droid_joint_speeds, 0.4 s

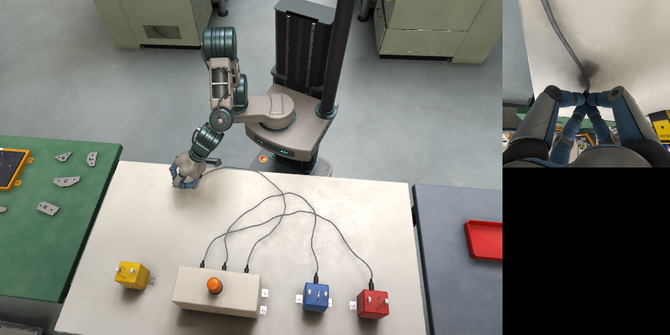R joints 61 -89 7 135 37 20 8, 506 -166 38, 43 -40 -81, 90 13 42, 5, tips 0 -15 154, 14 0 154, 0 8 157, -7 0 157. Torso joints 533. Base. Camera 849 421 1100, -42 -31 -85, -50 86 -7

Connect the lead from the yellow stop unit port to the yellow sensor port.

[0.06, 0.25, -0.20, -0.31, -0.29, 0.12, -0.83, 1.00, 0.000, -0.018, 0.016, 0.023, 0.000, 0.030, 0.000, 0.021, 0.035, -0.020, 0.000, 0.035, 0.000, 0.000, 0.000, 0.000]
